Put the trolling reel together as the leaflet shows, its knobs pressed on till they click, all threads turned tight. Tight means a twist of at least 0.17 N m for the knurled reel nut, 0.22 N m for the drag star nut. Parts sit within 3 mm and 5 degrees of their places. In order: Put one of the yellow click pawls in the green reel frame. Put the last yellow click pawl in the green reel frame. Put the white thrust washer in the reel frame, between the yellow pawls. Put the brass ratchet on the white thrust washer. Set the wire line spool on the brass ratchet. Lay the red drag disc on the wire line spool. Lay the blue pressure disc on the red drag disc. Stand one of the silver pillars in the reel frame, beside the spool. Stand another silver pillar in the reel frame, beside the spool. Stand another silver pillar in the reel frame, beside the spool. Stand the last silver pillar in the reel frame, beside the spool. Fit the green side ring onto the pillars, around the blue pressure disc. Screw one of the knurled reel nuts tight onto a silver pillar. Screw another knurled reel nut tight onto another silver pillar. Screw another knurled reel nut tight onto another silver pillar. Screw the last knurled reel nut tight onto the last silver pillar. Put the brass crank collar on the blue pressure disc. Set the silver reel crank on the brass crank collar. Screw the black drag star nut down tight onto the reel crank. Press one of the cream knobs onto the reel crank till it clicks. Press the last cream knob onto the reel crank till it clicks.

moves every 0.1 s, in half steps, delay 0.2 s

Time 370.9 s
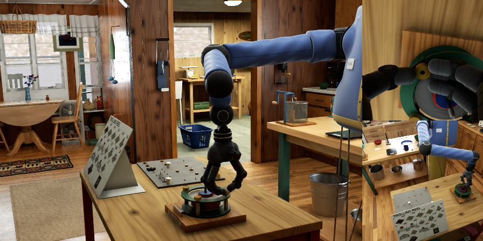C509 R533611574504600502410504457017t500480658i515518660m485520660e535501677

R507494495500428500500e500470483
R505492496501404502500
R503494497501398502500i500501500
R505498496500398500500t500499500
R503498497500396500500e499464485
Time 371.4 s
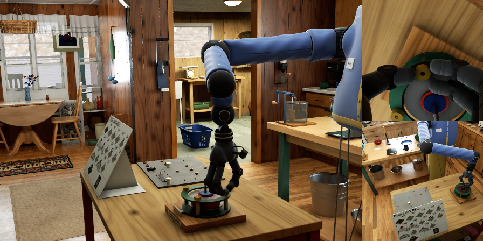C509 R533610574502600504444504417018t500479658i515519660m485520660e535494673

R502498499498396501500
R502498499500398500500
R504498499501398502500e503464486
R503498497501398502500
R504496499500398500500
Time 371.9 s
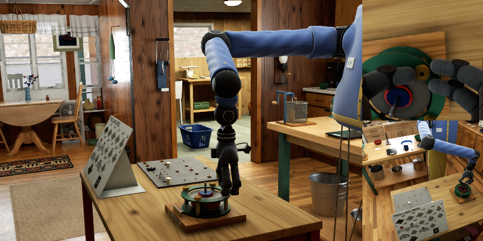C509 R533611573499600504534504406019t500478658i515520660m485520660e536484670

R504496499500398500500t500500501e503464497
R504498499498396501500
R503498497500396500500e505458496
R504498499500398500500
R504498499500398500500
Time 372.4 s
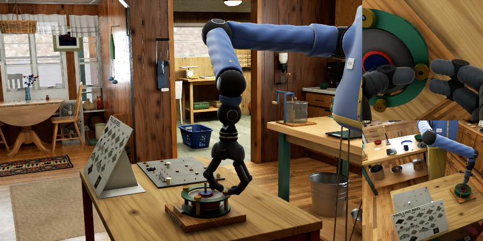C509 R533611573496600501596504473019t500478659i515520660m485520660e537473668

R502500499500398500500e506466493
R502498499498398501500
R504496499498396501500e509460490
R504498499500396500500
R504498499500398500500
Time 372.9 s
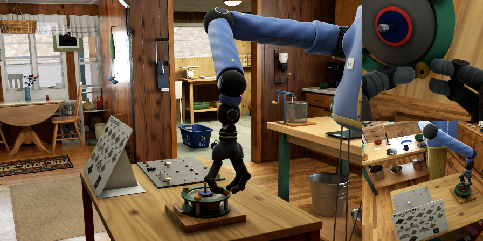C509 R533611574497600497578504563019t500478659i515520660m485520660e539462666

R502498499498398501500e513464478
R502498499498398501500
R501496497498398501500
R502496499500398500500
R502498499500396500500e522464456
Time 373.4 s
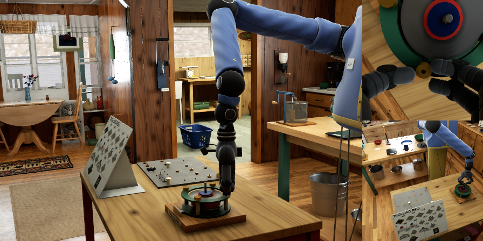C509 R533611573500600496494504600019t500478659i515520660m485520660e543451659

R501498497500394500500
R503498497498394501500t500505499m500496500
R504498499498394501500
R506498500500400500500t500505500m500496501
R504498499501438502500t500503500m500502500
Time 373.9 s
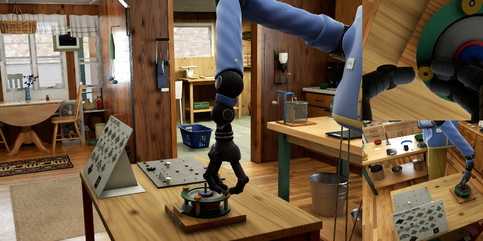C509 R533611573504600498415505552016t500480659i515520660m485518660e550441647

R502498495500484500500t500503500e495512504
R500498496500534500500t500499499i500499499m500499499e472536540
R500498496500570500500t500500498i500497499m500496499
R500498496500590500500t500502497i500496498m500494498
R503498497500600500500t500502499i500497499m500496499
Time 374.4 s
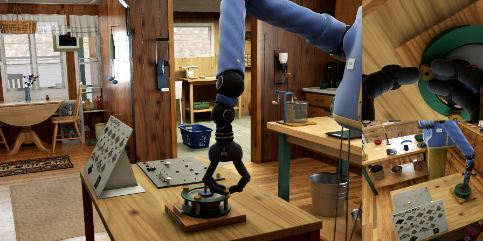C509 R533611574504600499406504533012t500484658i515520659m485518660e548443649

R505498496500608500500t500501500i500499500
R506498498500608500500
R506498498500606500500i500498500e479548536
R506500498502606499500t500502499i500497499m500497499
R506498498502606499500i500496499m500497499
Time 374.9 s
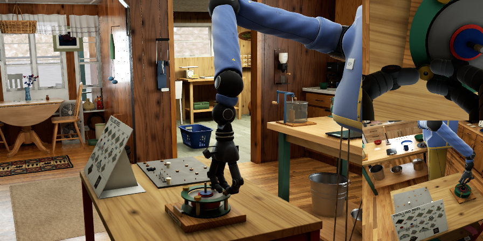C509 R533611573501600495470505595011t500484657i515519660m485515659e542454662

R506500498500606500500t500503498
R504500499500606500500t500504498i500496498m500498499e486548520
R506500500499606498500i500495498m500498499
R506500498501606497500t500505498
R506500500502606499500e491548510
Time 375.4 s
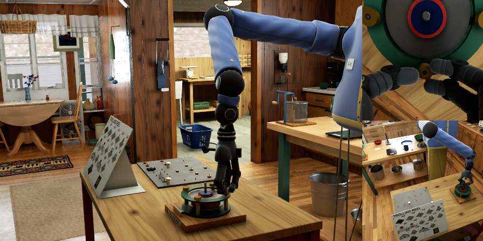C509 R532611573497600496561505579009t500484658i515519660m485512658e538466668

R506500500502606499500m500499500
R506500498500602500500e494544502
R507502497500594500500e498526494
R507502497500588500500e499522492
R507502497501592497500i500497498e498532494
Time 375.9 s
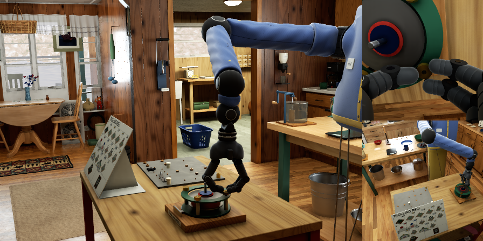C509 R532611573495600500600505498009t500483658i515517660m485511658e537475670

R507500497501600497500
R507502497500604500500i500498499
R507502497500606500500
R507502497499606498500t500506497
R507502497499606498500
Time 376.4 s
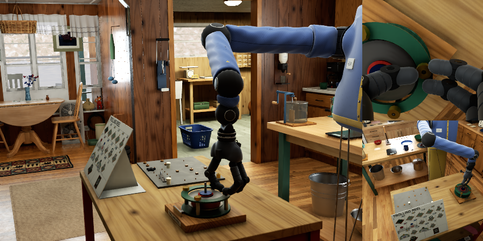C509 R532611574497600503562505422009t500483659i515517659m485511658e536484671

R507502497500604500500e497538503
R507502497502604499500e501534504
R507500495502606499500e500538506
R507502495500606500500t500507496i500497499e500540511
R507500495500606500500
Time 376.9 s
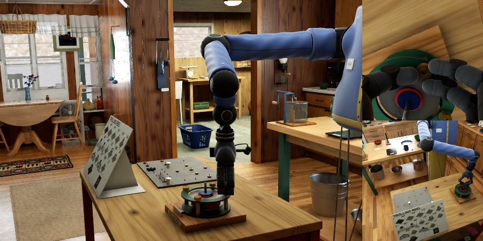C509 R533611574501600504472505404008t500483659i515517660m485511658e535493673

R505500496499604498500
R504500494500602500500
R504500494500586500500t500504498i500498500e501526508
R502500493500548500500t500501500i500499500
Rt500499500i500501500m500501500e500490494
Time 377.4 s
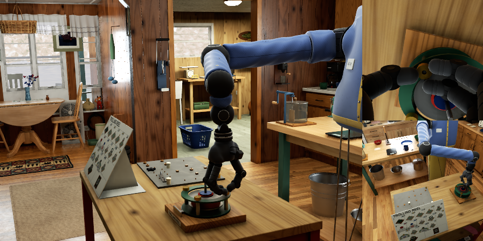C509 R533611574504600502406504465008t500483658i515517660m485511658e535502678

Rt500497500i500503500m500503500
Rt500496500i500505500m500505500
Rt500496500i500502500
Rm500506502
hold
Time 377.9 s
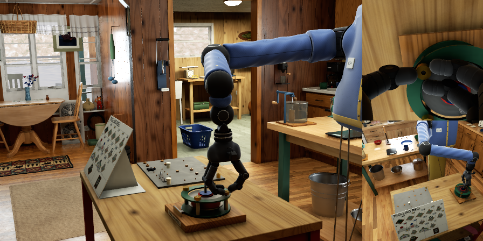C509 R533611574504600501403504477014t500480659i515520660m485512656e535501677

Rm500504502
R501496497500492500500
R501496497500456500500
R502496499501420502500m500502501
R504496499501402502500e500468483
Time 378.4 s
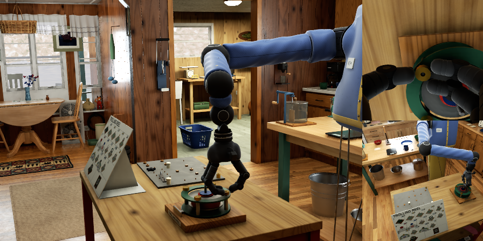C509 R533611573504600501404504472018t500478658i515520660m485518659e535500677

R504498499500398500500
R503496497500396500500m500501501
R501496497500396500500e501458480
R503498497501398502500
R504498499501398502500m500501500
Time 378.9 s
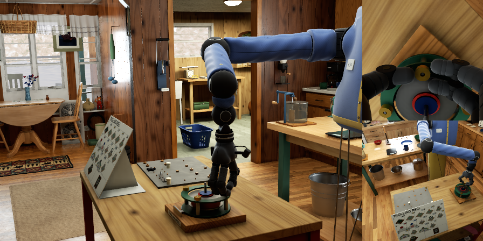C509 R533611573502600504464504407019t500478658i515520660m485519660e535490672

R504500499500396500500e502464493
R502498499500396500500
R502496499500396500500
R503496497500398500500e504462492
R506498498500398500500
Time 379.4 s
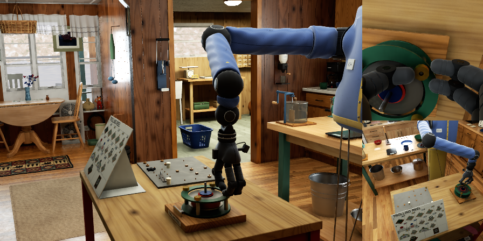C509 R533611573498600504555505417020t500478658i515520660m485520660e536479669

R504498499499396503500e505462492
R504500499498396501500
R502496499500396500500t500501500e507462491
R502498499500398500500
R504498499498398501500e508464488
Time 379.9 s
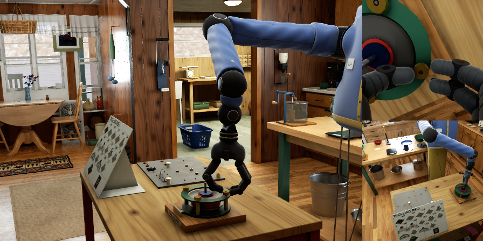C509 R533611573496600500600504497020t500478658i515520660m485520660e538468667

R504498499498396501500
R502496499498396501500
R502498499500396500500e512462481
R502498499501396502500
R502498499500396500500
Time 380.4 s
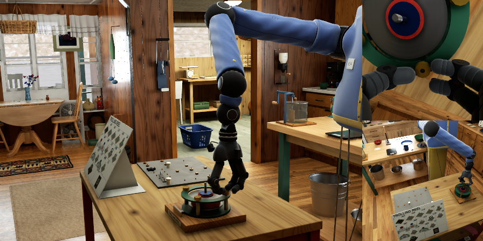C509 R533611573498600496560504580019t500478658i515520660m485520660e541457663

R504498499500398500500e517466470
R500496500498398501500
R504498499498396501500
R502498499500396500500e524466455
R503498497500394500500
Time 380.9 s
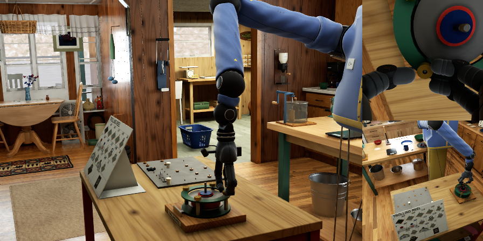C509 R533611573501600496470504595019t500478658i515520660m485520660e546447655

R503498497500392500500t500505500m500495500
R504498499500392500500e534468443
R504498499498412501500m500495500
R503498497498454501500t500503500m500501500e507498485
R503498497500504500500t500498500m500499499e479526525
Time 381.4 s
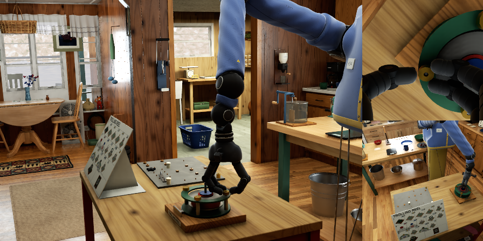C509 R533611574504600499404504529013t500483658i515520660m485517660e554437641

R502498495500548500500t500500499i500498500m500498499e466540547
R502498495500576500500t500502498i500497499m500495498
R503498497500592500500t500504498i500496499m500494498
R505498496500604500500
R505498496500608500500t500501500i500499500m500496499
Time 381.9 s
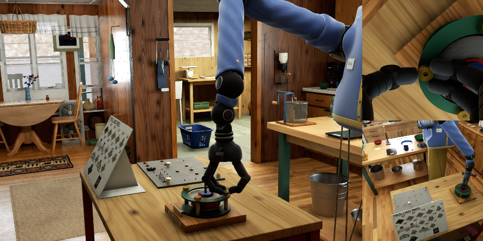C509 R533611573504600498415504553012t500484657i515518660m485517660e548444651

R506498498501608497500i500498499e474550539
R506498498501608497500
R506500498500608500500
R506500498500606500500
R506498498502606499500e484550521
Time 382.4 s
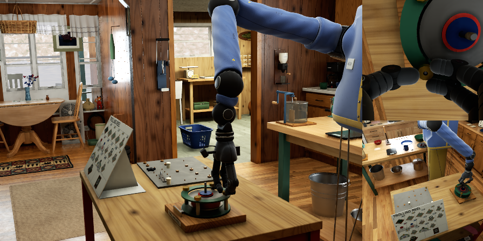C509 R533611573500600496495504600011t500484658i515519660m485516660e541455662

R506498498502606499500t500502499i500497499m500498499
R506500498500606500500t500503499m500498499e488544515
R506500498500606500500i500496498m500498499
R506500498502606499500t500504498m500498499
R506500498501606497500t500505498i500496498m500498499
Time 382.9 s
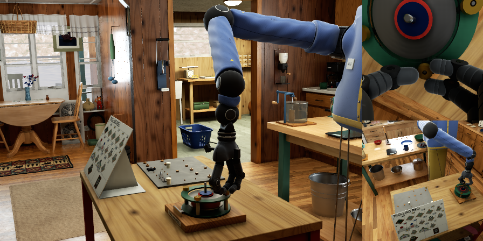C509 R532611573496600497578505562010t500483658i515519660m485513659e538466668

R506500498499602498500i500496498e493544509
R506500500500594500500t500506497e496530501
R506500500502590499500e498526494
R508500499502594499500
R508502499500602500500e496542501
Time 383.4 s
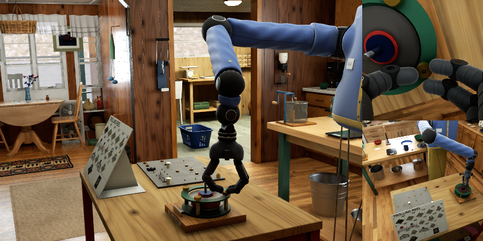C509 R532611573496600501597505477010t500482659i515518660m485511658e537474669

R506502500500606500500e496542506
R506502500499606498500
R508502499499606498500
R508502499502606499500e496546506
R507502497502606499500
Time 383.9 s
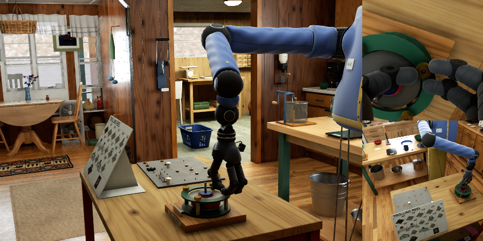C509 R532611574498600503541504409010t500482659i515517660m485511658e536485671

R507500495500606500500
R507500495500606500500e500548517
R507500495500606500500e500542511
R507500495499606498500e500540517
R505500496499606498500e500542517
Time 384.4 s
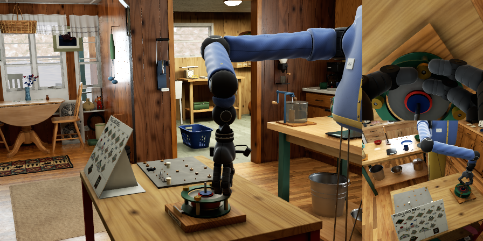C509 R533611574502600504449504414009t500482658i515517660m485511658e535495674

R505500496500604500500
R504500494500576500500t500505498m500500501e501526508
R502500493500536500500t500501498i500500499m500504501e500498500
Rt500497500i500502500m500508502
R500500494t500496500i500503500m500509502
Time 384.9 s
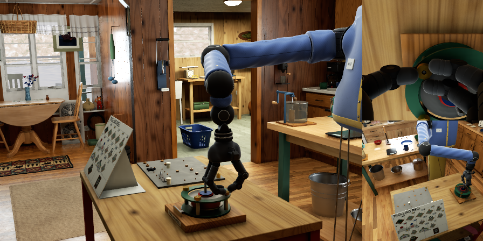C509 R533611574504600501403504477009t500483659i515517660m485512658e535500678

Rt500495501i500503501m500510503
hold
Rm500501500
hold
Rt500501500
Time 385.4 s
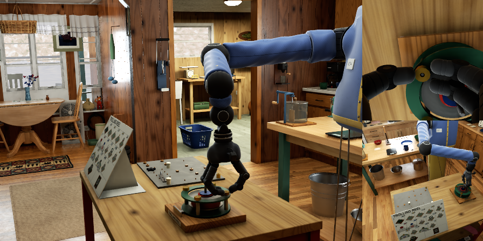C509 R533611573504600501403504478021t500478659i515520660m485522660e535500677

R503498501m500499500
hold
hold
R501498497500494500500
R503496497500460500500
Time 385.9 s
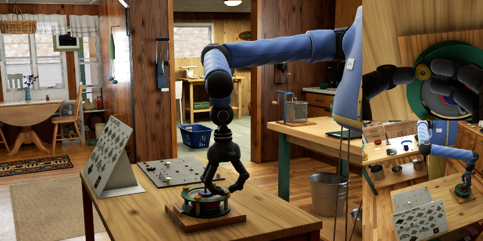C509 R533611574504600501402504478019t500478659i515520660m485520660e535500678

R503494497501422502500e500472483
R503496497501402502500
R504496499500398500500
R502498499500398500500
R501498497501396502500e501454478
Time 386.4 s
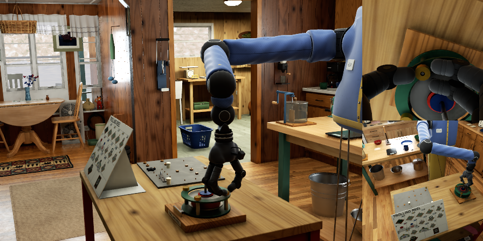C509 R533611574503600503430504429019t500478659i515520660m485520660e535494674

R504498499501396502500
R503496497500396500500
R504500500500396500500e505466483
R502496499501396502500
R504498499501396502500
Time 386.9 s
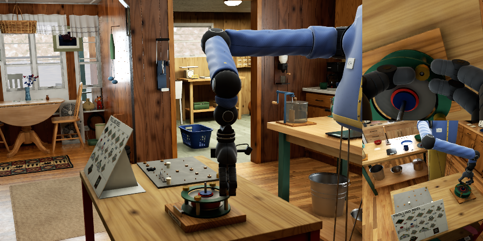C509 R533611574500600504518504402019t500478659i515520660m485520660e536482670

R503498497500396500500e505464490
R504498499500398500500
R503496497498398501500e506460493
R504498499498396501500
R504498499500396500500e507462491
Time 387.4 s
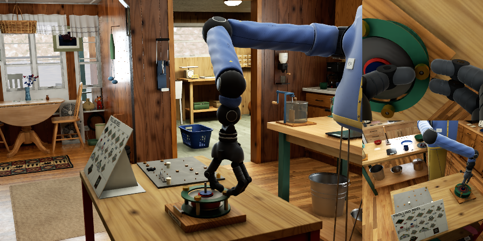C509 R533611574496600502590505457019t500478659i515520660m485520660e537471667

R502498499500396500500
R503500497500396500500e510462486
R504498499498396501500
R504498499498396501500
R503498501500398500500e514460480
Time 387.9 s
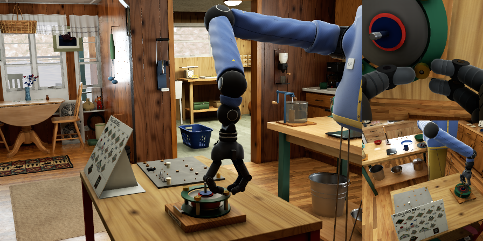C509 R533611573496600498587504550019t500478659i515520660m485520660e540460664

R502498499501398502500
R501496497498396501500
R502498499500396500500
R502498499500396500500e520464463
R501498497498396501500
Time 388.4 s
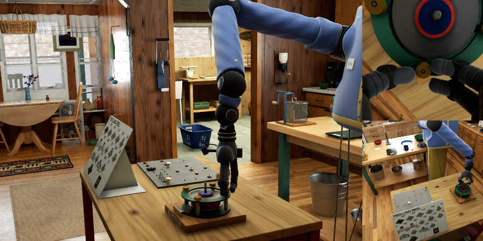C509 R533611574500600496509504599019t500478659i515520660m485520660e544449657

R501498497498396501500
R502498499500394500500e528468449
R504498499500394500500t500505500i500495500m500495500
R506498498500396500500
R506498500500408500500i500495500m500495500
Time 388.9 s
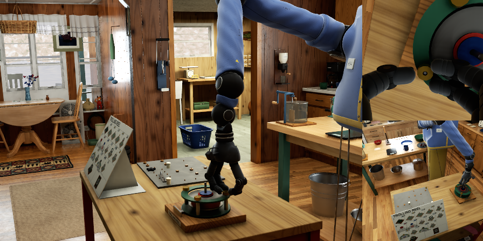C509 R533611574503600497423504564019t500479659i515520660m485520660e552439644

R504496499498446501500t500504500i500501500m500501500e508498482
R505498496500490500500t500499499i500498499m500499499e485520518
R503498497500536500500t500501498i500496498m500497498e467538544
R503498497500568500500t500502497i500494497m500494497
R503498497500586500500t500503498
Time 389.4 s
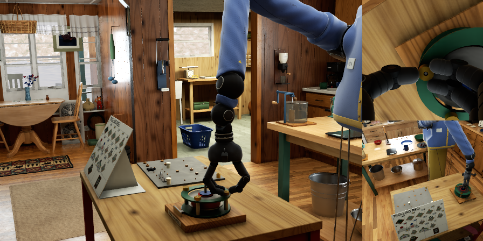C509 R533611574504600499402504521012t500483658i515519661m485518661e552439643

R506498498500598500500t500502499i500496498m500496498
R506498498500608500500t500501500i500497499m500497499
R506498498500610500500e472548545
R506498498502608499500
R506498498502606499500i500496498m500497499
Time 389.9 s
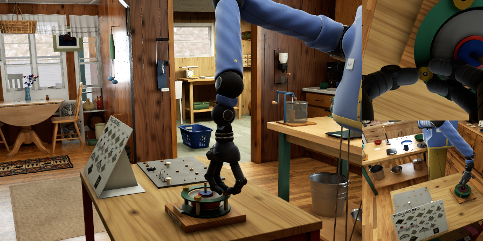C509 R533611573502600496450505587011t500484657i515517661m485517660e545448656

R506498498500606500500t500502499e478550534
R506498498500606500500i500495497
R506498498499608498500t500503498e484548525
R506498498499608498500t500504498i500495497
R506498498502606499500
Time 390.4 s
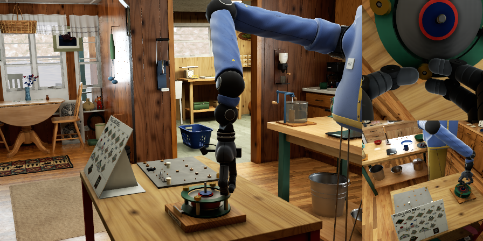C509 R532611573498600496542505591010t500483658i515517661m485514660e540459665

R506498498502606499500t500505498i500495497
R506500498500606500500m500497498e491546510
R506500498500604500500
R506500498502598499500
R506500498499592498500m500499500e494540507
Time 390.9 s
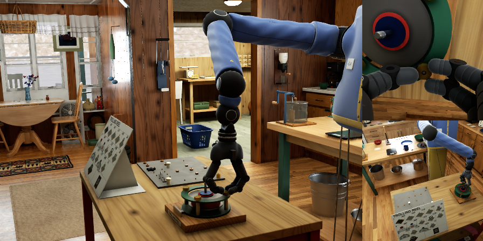C509 R532611573495600499598505518010t500483658i515516660m485513659e537470668

R506500498499592498500e497524499
R506500498500598500500
R506500498502604499500
R506500498499606498500e496548506
R506500498500606500500
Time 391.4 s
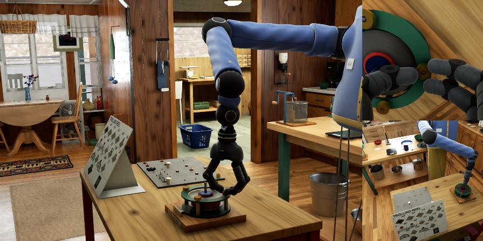C509 R532611574496600503577505437009t500482658i515516660m485512659e536479669

R506500498500606500500
R506500498499608498500
R506500498499608498500e496542512
R506500498502606499500
R506500498502606499500
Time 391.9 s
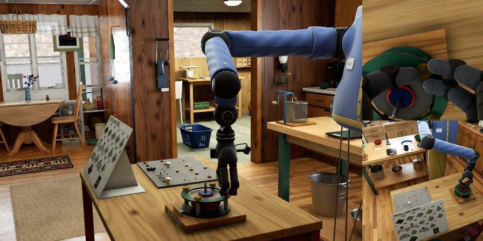C509 R532611574500600504493504400009t500482658i515516660m485512659e535489673

R506500498500606500500
R506500498500606500500e500544517
R506500498500604500500
R503500497500590500500t500504498i500497499m500499500e500532513
R500500496500552500500t500501500i500499500e500508506
